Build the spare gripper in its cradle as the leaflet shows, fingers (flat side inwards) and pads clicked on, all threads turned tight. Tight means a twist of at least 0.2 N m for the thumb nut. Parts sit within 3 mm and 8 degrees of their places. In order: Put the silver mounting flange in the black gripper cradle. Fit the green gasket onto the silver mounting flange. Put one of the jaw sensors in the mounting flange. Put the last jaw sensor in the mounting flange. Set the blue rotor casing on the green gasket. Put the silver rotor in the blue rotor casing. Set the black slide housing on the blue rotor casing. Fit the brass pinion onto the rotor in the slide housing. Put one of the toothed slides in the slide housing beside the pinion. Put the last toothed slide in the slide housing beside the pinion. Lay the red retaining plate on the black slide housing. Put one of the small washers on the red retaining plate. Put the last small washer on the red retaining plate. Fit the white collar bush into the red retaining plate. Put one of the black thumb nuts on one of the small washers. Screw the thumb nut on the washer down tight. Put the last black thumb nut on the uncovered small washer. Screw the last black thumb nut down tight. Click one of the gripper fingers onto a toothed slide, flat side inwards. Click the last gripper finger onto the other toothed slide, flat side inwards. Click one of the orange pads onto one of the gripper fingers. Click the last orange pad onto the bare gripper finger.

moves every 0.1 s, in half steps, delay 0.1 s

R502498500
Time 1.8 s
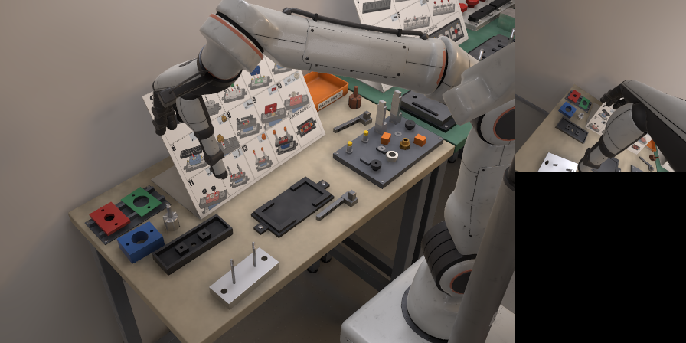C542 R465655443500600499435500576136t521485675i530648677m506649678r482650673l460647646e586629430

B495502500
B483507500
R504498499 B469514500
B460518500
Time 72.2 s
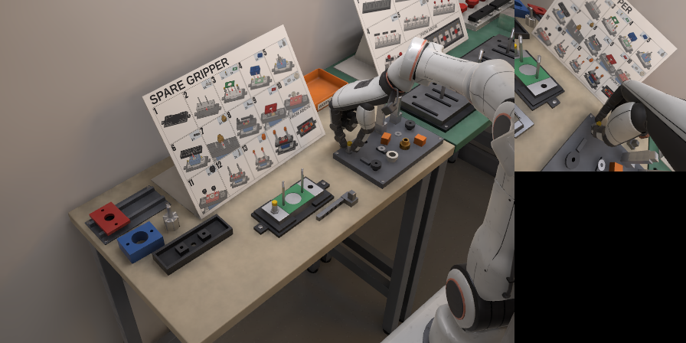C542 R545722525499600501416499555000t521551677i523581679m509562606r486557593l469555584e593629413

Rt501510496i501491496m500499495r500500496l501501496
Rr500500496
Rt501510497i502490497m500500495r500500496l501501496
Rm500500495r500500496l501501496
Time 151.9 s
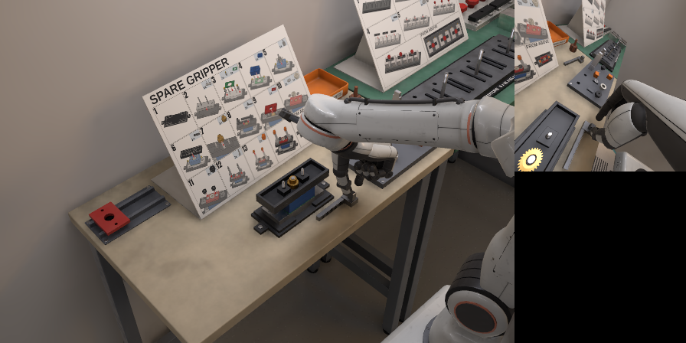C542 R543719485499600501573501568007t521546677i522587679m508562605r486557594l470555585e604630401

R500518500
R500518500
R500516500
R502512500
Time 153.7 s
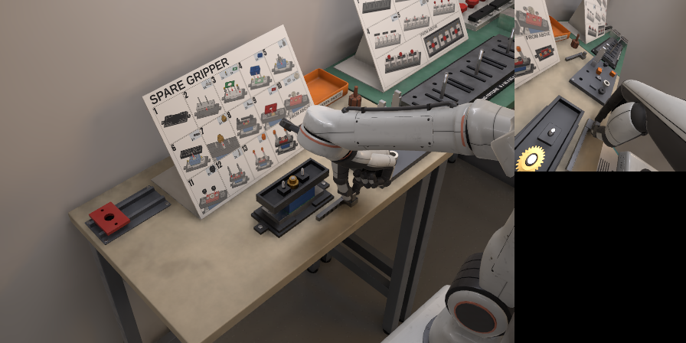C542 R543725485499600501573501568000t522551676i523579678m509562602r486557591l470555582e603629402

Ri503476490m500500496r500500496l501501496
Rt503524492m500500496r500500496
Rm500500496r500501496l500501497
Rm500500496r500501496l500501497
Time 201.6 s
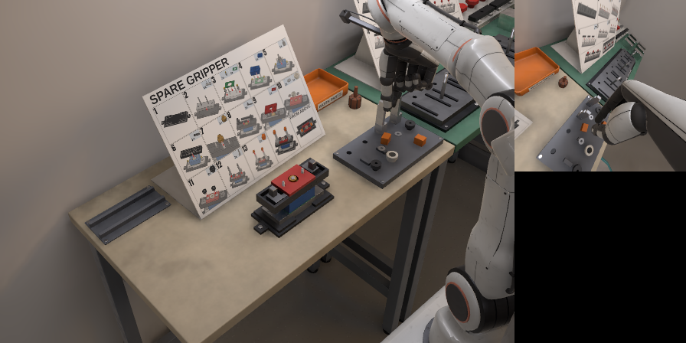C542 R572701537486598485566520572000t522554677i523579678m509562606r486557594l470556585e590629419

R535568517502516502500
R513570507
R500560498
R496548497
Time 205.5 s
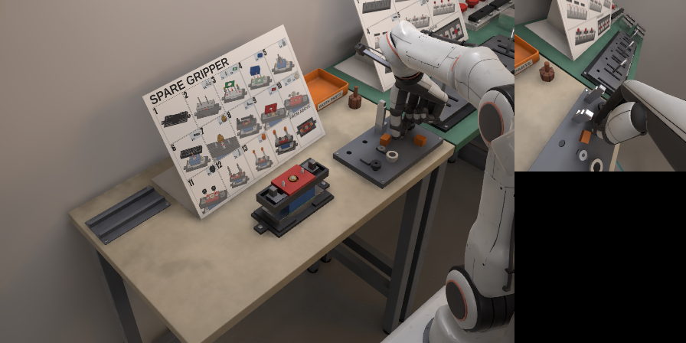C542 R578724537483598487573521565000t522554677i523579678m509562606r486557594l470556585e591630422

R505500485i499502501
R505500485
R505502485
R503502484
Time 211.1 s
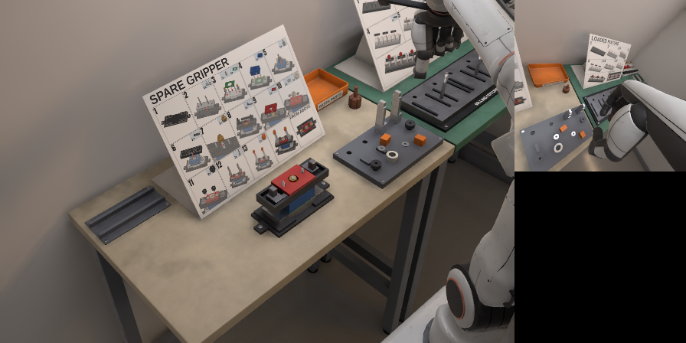C542 R581676530498600495522505597019t523537656i524592657m509562606r486557594l470556585e595629401

R502502500508466500500t501506497i500498499m500500499l500500499
R504500501510466500500t501505500i500502500m500500501r500500501l500500501
R504502501510466502500i500501500
R504506501510468502500
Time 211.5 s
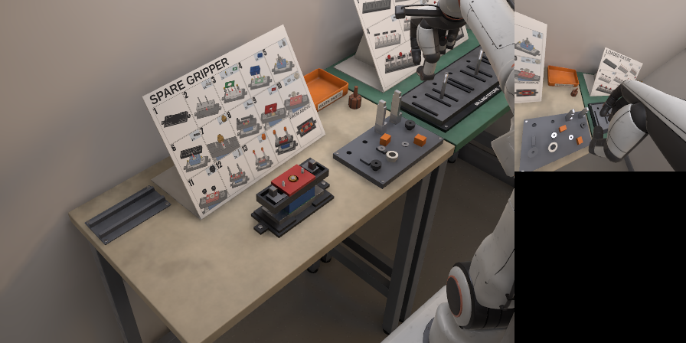C542 R582676531499600501496499600013t524541654i525591656m509562605r486557593l470556584e594629396

R502530500508476502500
R502558500504484501500
R500582500
R500596500502498500500
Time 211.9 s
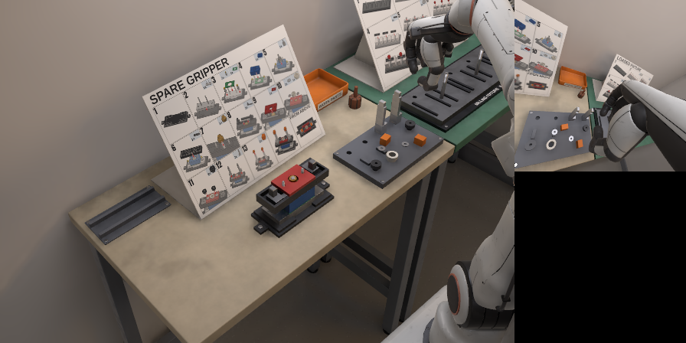C542 R582685531499600505479495598013t524542655i525591656m509562605r486557594l470556585e593630394

R498600498
R500592498
R500582500
R500574500
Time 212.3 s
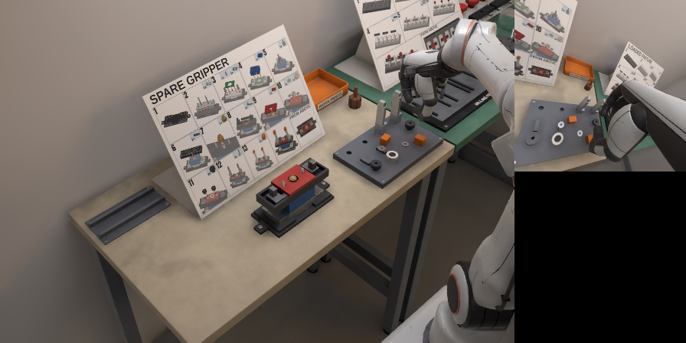C542 R582706531499600506479494598013t524542655i525591656m509562605r486557594l470556585e593630395

R498558498
R498544498
R500530498
R500520500
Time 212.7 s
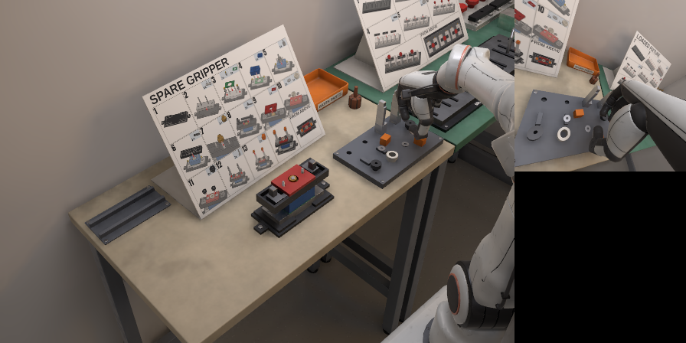C542 R582718531499600506479494598013t525542655i525591656m509562605r486557594l470556585e593629397

R500508500
hold
R500500498
hold
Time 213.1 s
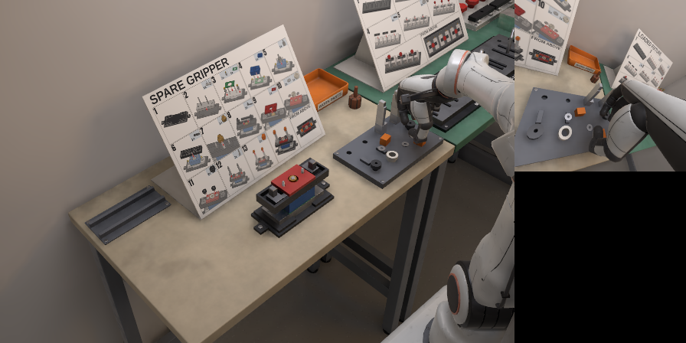C542 R582720531499600506479494598013t525542655i525591656m509562605r486557594l470556585e593629398

hold
R500504500
R498512500
R498520500500500502500
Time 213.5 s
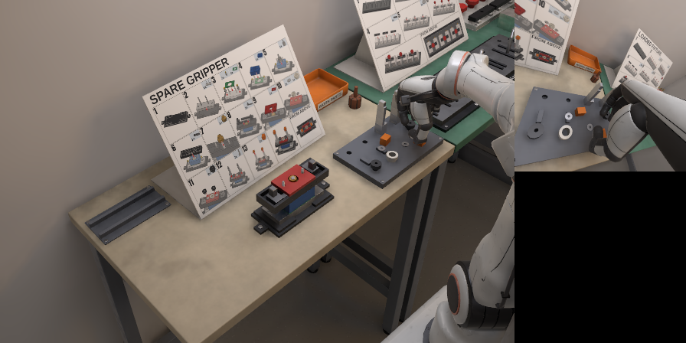C542 R582720531499600506479494598013t524542655i525591656m509562605r486557594l470556585e593629398

R498522500
R500524500
R498524500
R498522500
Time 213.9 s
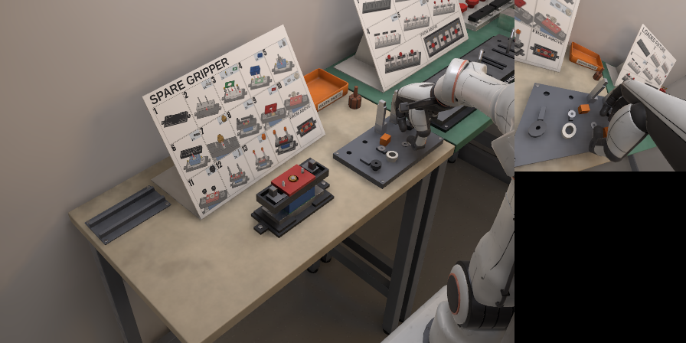C542 R582726531498600506479494598013t525542655i525591656m509562605r486557594l470556585e593629400

R500520500
R500516500
R500512500
R500508500
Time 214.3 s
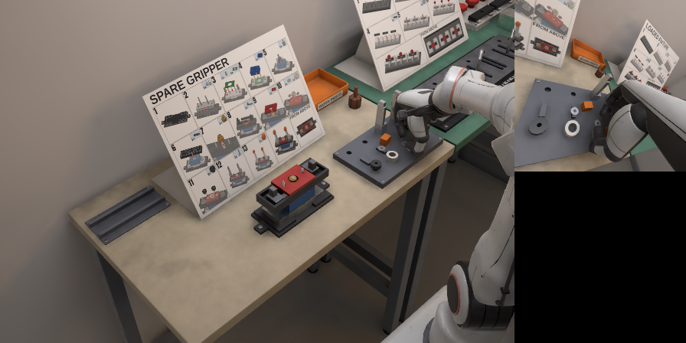C542 R582729532498600506479494598013t524542655i525591656m509562605r486557594l470556585e593629402

R500504500
hold
hold
R500500498
hold
R500500500
R500502500t500499500
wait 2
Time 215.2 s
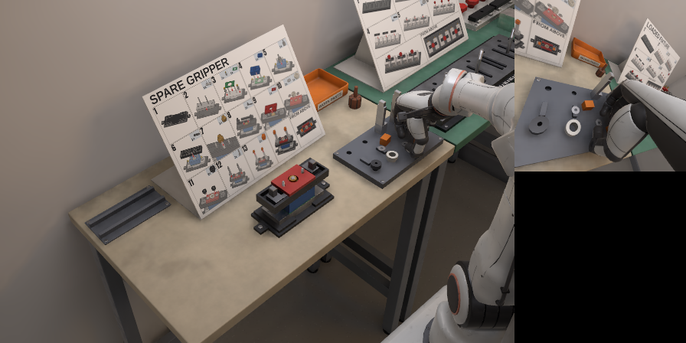C542 R582731532498600506479494598013t525542654i525591656m509562605r486557594l470556585e593629402

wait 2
Rt500504500i500495500
hold
R500500500
Rt500503500i501495500
Ri501495500
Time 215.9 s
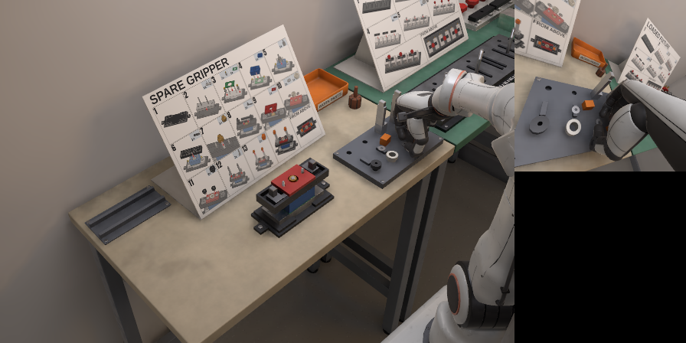C542 R582731532498600506479494598007t525546654i525587657m509562605r486557594l470556585e593629402

Ri501495500
Rt500503500i500495500
Ri500495500
R500502500t500504500i500495500
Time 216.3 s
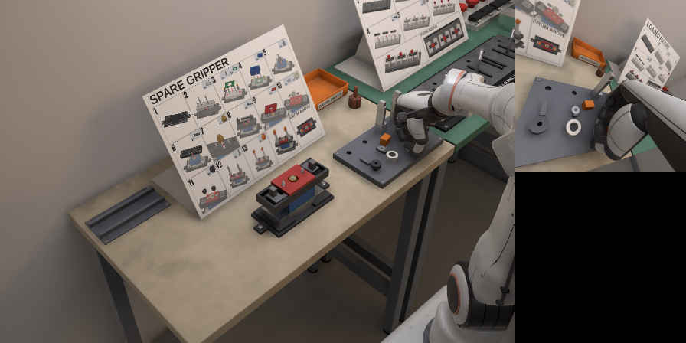C542 R582731532498600506479494598002t525548654i526582657m509562605r486557594l470556585e593629402

Rt500500499i500499499
R500502498t500503498i500497498m500500498r500501497l501500498
Ri501497498m500500495r500500496l501500496
Rt501504499i501496499r500500496
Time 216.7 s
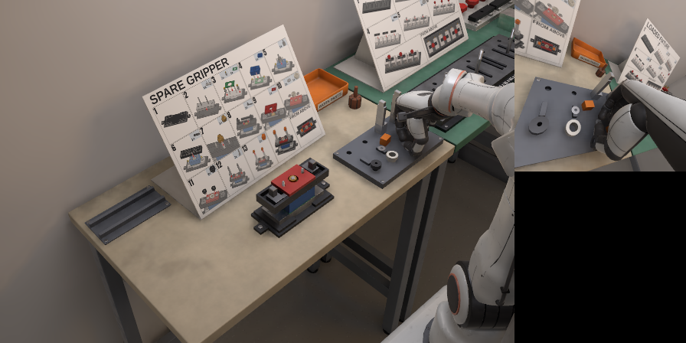C542 R581731532498600506479494598001t524548654i526580656m509562605r486557593l470556584e593629402

Rm500500495r500500496l501501496
Rm500500496r500500496l501501496
Ri500496498m500500496r500501496
Rm500500496r500501496l500501497
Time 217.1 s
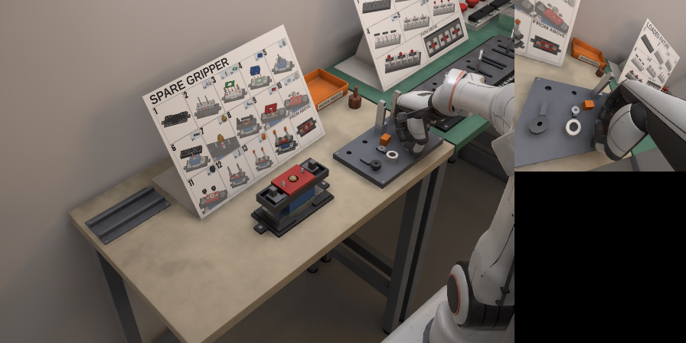C542 R582731532498600506479494598001t525549654i526580657m509562598r486557588l470557579e593629402

Rm500500496r499501496l500501497
hold
Rm500501497r499502498l500501498
hold
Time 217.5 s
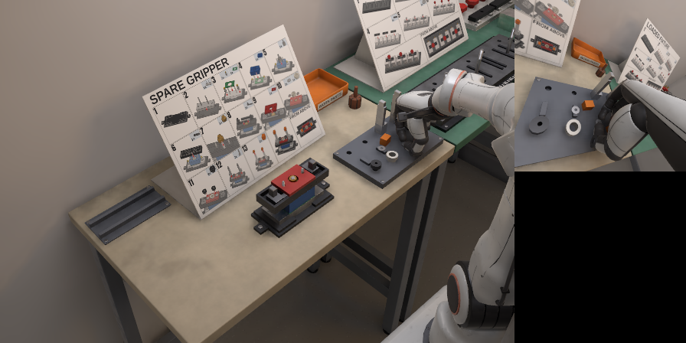C542 R582731532498600506479494598001t525549654i526580657m509562594r486558583l470558576e593629402

hold
R500496500
R500490500
R500480500i500497499
R500470500t500503499i500498499m500500502r500500501l501499501
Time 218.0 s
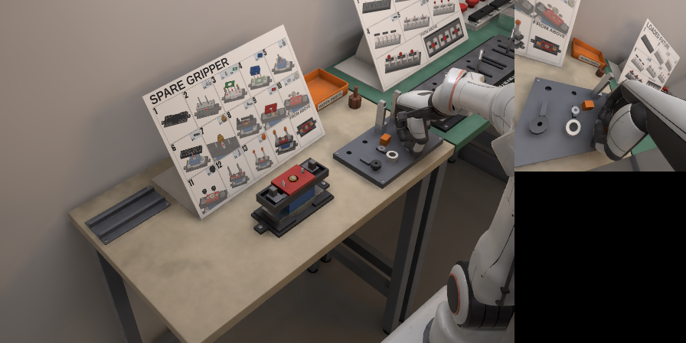C542 R582730532498600506479494598001t525548655i526580657m509563592r486559582l469559574e593629402

R500462498m500500503r500500502l501499502
R500458498t500502499m500499504r500500503
R500456500r500500502l501499502
R500460500
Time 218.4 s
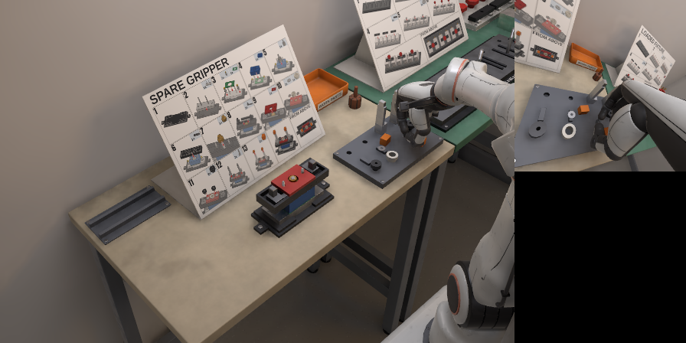C542 R582723531498600506479494598001t524549655i526580657m509563594r486559584l470558576e593629399

R500478500
R502492500
hold
R500500500
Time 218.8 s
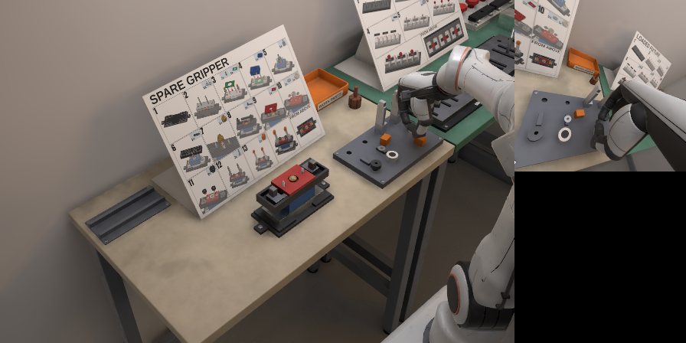C542 R582717531498600506479494598001t524549655i526580657m509562595r486559585l470557577e593629397

hold
hold
R500500500
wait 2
R500490500
R500480500
R500468500
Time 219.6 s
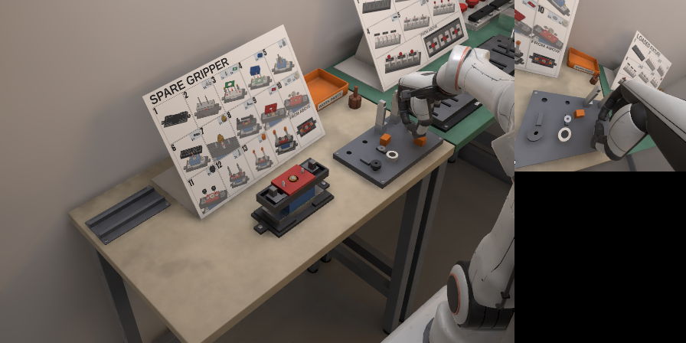C542 R582717532498600506479494598001t524549655i526580657m509562595r486559585l470557577e593629397

R500458500
R500446498
R496436497
R480436488500496498500
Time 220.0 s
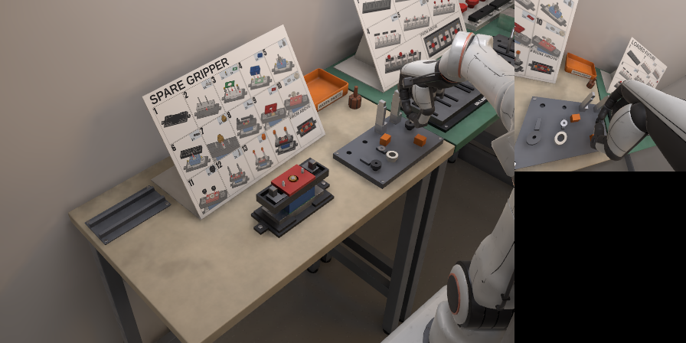C542 R582708532498600506479493598001t524549655i526580657m509562595r486559585l470557577e593630395

R458440475501492494500
R435462459502488492500
R414484448502484490500t500503499i501496498
R407496445504484489500t500504499m500501500r500500499l500501499
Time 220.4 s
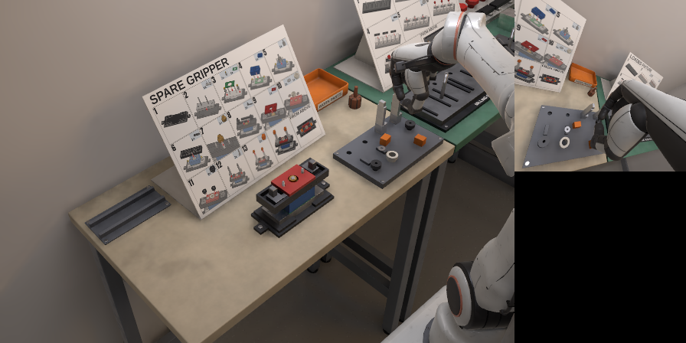C542 R573696526501600507474493596001t524549654i526580657m509562595r486559585l470557577e595631389

R407498445504484491500m500501498r500500498
R407500443502482490500t501505498i501495498r500501497l500501498
R409502443502482490500m500500497
R408500441504482493500m500500498l501500498
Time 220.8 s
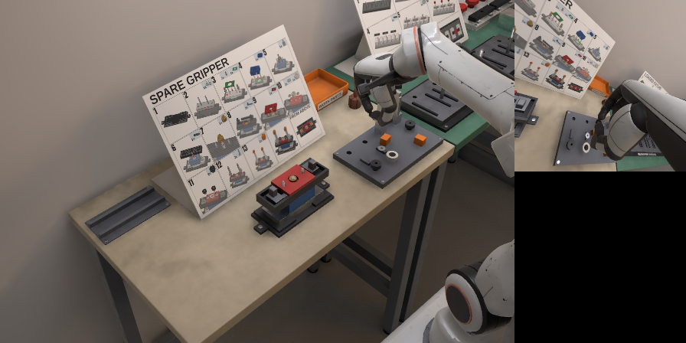C542 R553696514509599511462493592001t524549655i526580657m509563594r486559584l469558576e604633383

R408500439504482493500
R410502437504482493500
R413502436504482493500
R415502436502482492500
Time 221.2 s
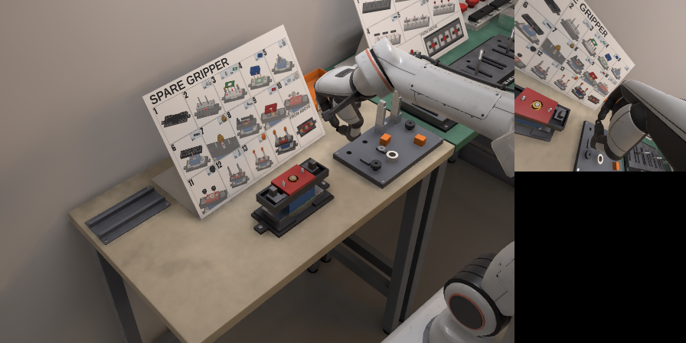C542 R534695502515597517450492586001t524549655i526580657m509563592r486560582l470558574e612633387

R417502437502484492500
R424502440504484493500
R431504446503486495500
R440508451501488494500
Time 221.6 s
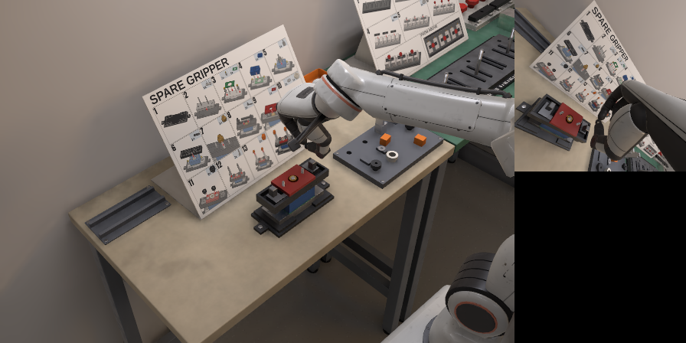C542 R517695489520595524440493579001t524549655i526580657m509563592r486560582l470558574e615632395

R447518459501488494500
R461530470501490496500
R475538481
R487540491
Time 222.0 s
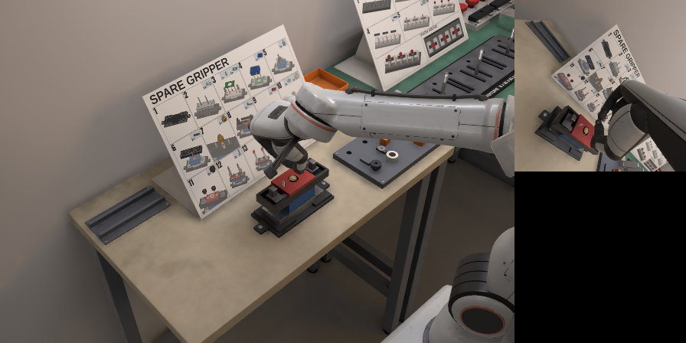C542 R505699480522593528433494574001t524549655i526580657m509563592r486560582l470558574e611631401

R496534497498498502500t500503498i500497498
R500526500m500500502r500500501l500500501
R502520500i500497499m500500503r500499502l500500502
Rr500499503l500499503
